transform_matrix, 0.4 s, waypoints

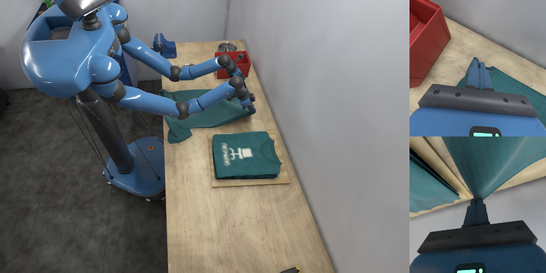R 785 -161 1012, 54 -14 -83, 24 97 0, 3. L 786 123 1015, 63 20 -75, 31 -95 0, 4. Base. Camera 362 -1005 1991, 10 58 -81, 99 -13 3
right matrix: -0.807 0.244 0.537 0.785 0.203 0.970 -0.136 -0.161 -0.554 0.000 -0.833 1.012; gripper: 0.003
left matrix: 0.713 0.306 0.631 0.786 0.230 -0.952 0.202 0.123 0.663 0.001 -0.749 1.015; gripper: 0.004
base: 0.000 0.000 0.000

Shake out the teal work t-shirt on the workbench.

right matrix: -0.800 0.245 0.548 0.783 0.201 0.970 -0.139 -0.162 -0.565 0.000 -0.825 1.016; gripper: 0.005
left matrix: 0.706 0.305 0.639 0.784 0.231 -0.952 0.201 0.124 0.669 0.006 -0.743 1.020; gripper: 0.001
